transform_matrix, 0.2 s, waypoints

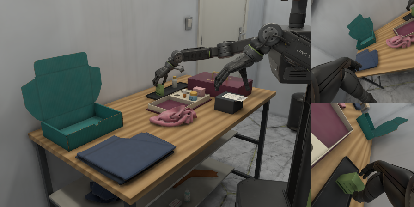R 726 -227 874, 27 -26 -93, 70 72 0, 42, tips 13 12 104, 20 67 105, 5 67 105, -8 34 55, -18 33 50. L 345 453 1087, 0 0 -100, -100 0 0, 81, tips 13 10 103, 18 -89 104, 3 -90 105, -11 -90 102, -24 -88 86. Base. Camera 420 1355 1376, 19 -91 -36, -98 -20 -3
right matrix: -0.662 0.699 0.271 0.726 0.649 0.715 -0.259 -0.227 -0.375 0.004 -0.927 0.874; gripper: 0.042; thumb: 0.013 0.012 0.104; index: 0.020 0.067 0.105; middle: 0.005 0.067 0.105; ring: -0.008 0.034 0.055; little: -0.018 0.033 0.050
left matrix: -0.002 -1.000 0.002 0.345 -1.000 0.002 -0.003 0.453 0.003 -0.002 -1.000 1.087; gripper: 0.081; thumb: 0.013 0.010 0.103; index: 0.018 -0.089 0.104; middle: 0.003 -0.090 0.105; ring: -0.011 -0.090 0.102; little: -0.024 -0.088 0.086
base: 0.000 0.000 0.000

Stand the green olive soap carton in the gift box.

right matrix: -0.661 0.699 0.272 0.726 0.649 0.715 -0.260 -0.227 -0.376 0.004 -0.927 0.861; gripper: 0.043; thumb: 0.013 0.011 0.104; index: 0.020 0.068 0.105; middle: 0.005 0.068 0.105; ring: -0.008 0.034 0.056; little: -0.018 0.032 0.050
left matrix: -0.002 -1.000 0.001 0.345 -1.000 0.002 -0.003 0.453 0.003 -0.001 -1.000 1.087
